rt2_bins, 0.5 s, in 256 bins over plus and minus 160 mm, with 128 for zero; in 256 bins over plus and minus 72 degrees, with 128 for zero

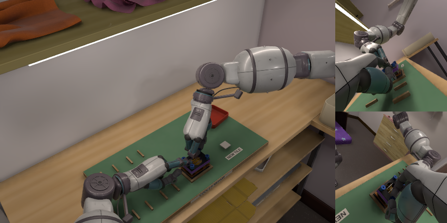R 625 -31 62, 0 0 -100, -34 94 0, 0, tips 25 45 133, 27 72 135, 9 56 78. L 619 91 25, -1 -61 -80, 0 80 -61, 0, tips 45 -95 117, 40 -136 150, 8 -50 80. Base. Camera 135 471 799, 61 -48 -63, -64 -77 -3

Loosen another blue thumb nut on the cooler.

0 127 130 128 129 128 174 255 128 128 128 128 128 128 128 128 128 128 128 128 128 128 128 255 128 128 128 128 128 128 128 128 128 128 128 128
